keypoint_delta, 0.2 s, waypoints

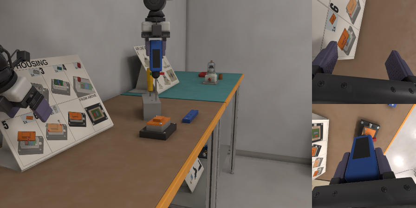R -2 71 1058, 0 100 0, 99 0 11, 42. L -318 190 713, 23 79 57, 92 0 -38, 94. Base. Camera 347, 0 24 97, 100 1 0

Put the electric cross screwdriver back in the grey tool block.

R492499554511500502489500498 L500500500 B500500500
